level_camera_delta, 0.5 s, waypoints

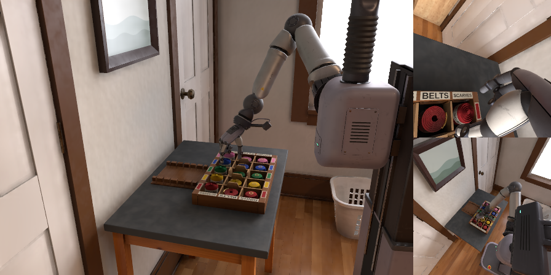R 73 507 1111, 0 100 0, -88 0 -48, 39, tips 13 4 105, 13 74 105, 5 37 62, -8 34 55. Base. Camera 679, -1 36 93, 100 2 0

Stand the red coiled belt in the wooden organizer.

done
